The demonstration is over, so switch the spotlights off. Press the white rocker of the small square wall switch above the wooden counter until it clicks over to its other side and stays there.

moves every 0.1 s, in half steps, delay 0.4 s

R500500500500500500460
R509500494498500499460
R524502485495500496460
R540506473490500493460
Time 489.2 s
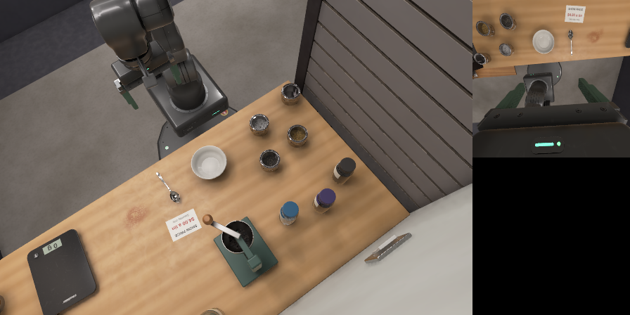C567 R438663359500600500417500444110e423630447

R557508461487500490460
R574510451484498488460
R587510441480498487464
R593510437478500486500
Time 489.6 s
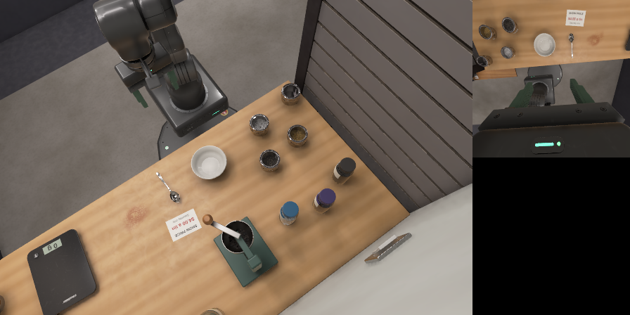C567 R442664357502600498417500444065e423630446

R594510435478500483500
R594510435478498483500
R594510435478498483500
R595510437478498483500
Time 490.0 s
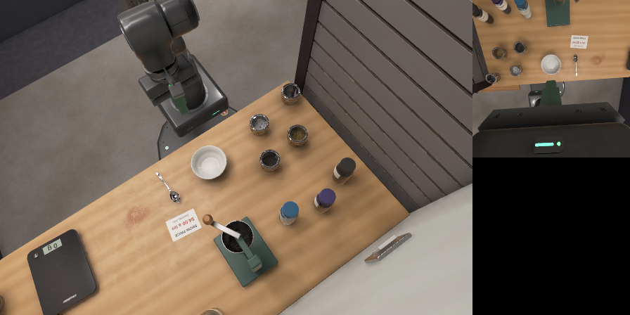C567 R458666346510598485418500443000e424629442

R595510437478500483500
R594508435478500483500
R594508435478498483500
R593508437478498483500
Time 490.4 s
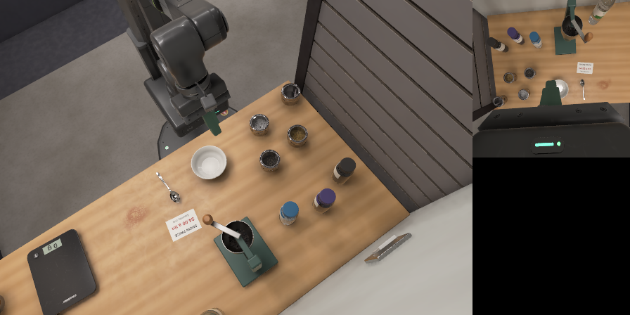C567 R478668333521593471418500442000e428629434

R593508437476500485500
R593508437476500485500
R594508438478498483500
R593506437476498482500
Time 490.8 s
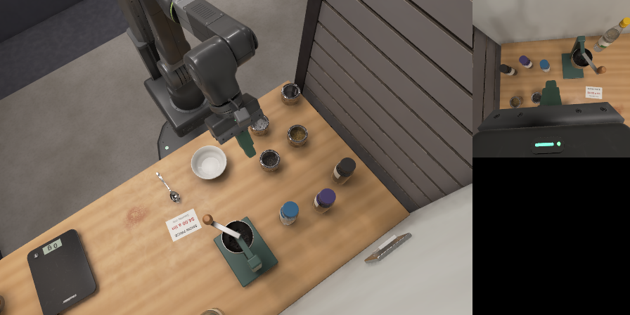C567 R498670319532585457419501441000e435629426

R591506436476498482500
R591506439476498485500
R591504439476500485500
R586504442479500484500
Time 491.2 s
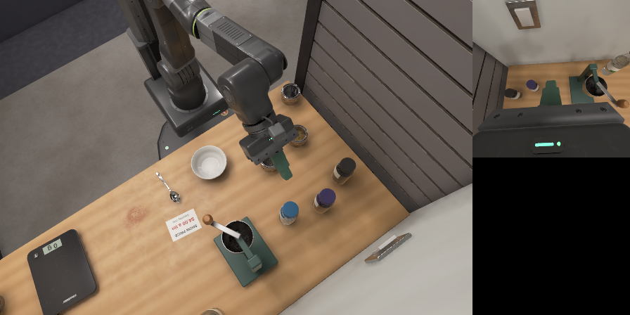C567 R518672306541573445419501441000e444631417

R578504446481498486500
R566502455482498487500
R552502464486500489500
R536500475489500492500
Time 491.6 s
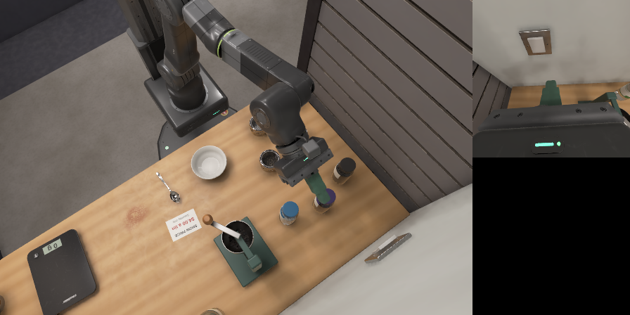C567 R538674293548558435420500440000e455636408

R525498484492500494500
R514498491495500496500
hold
hold
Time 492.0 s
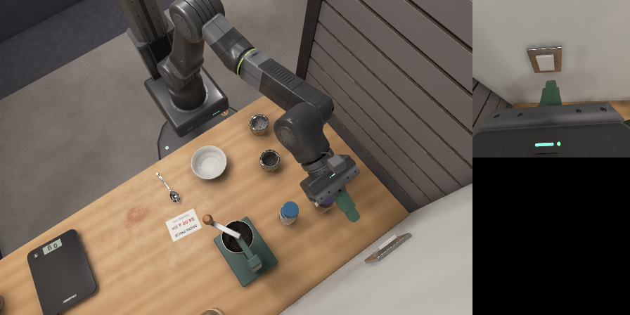C567 R552675284553547430420500440000e465641400

hold
hold
hold
R496498502
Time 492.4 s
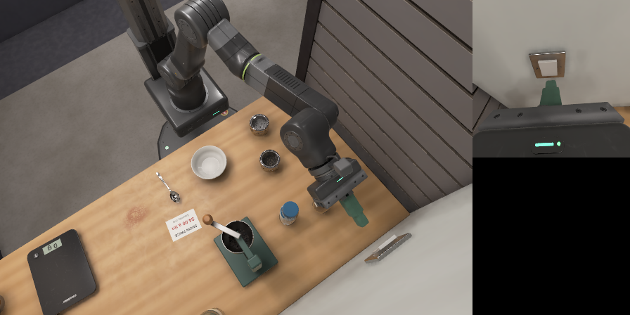C567 R554675282554544428420500440000e467643397

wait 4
R501498498
R505498496
R508498493
R508498493
R506498495
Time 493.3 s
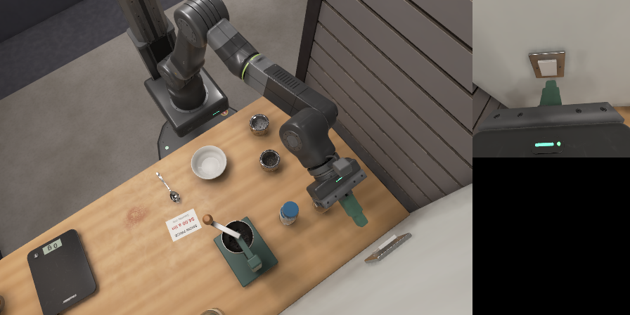C567 R554675282554544428420500440000e467643397

R506498495
R506498495
R506500495
R506498495
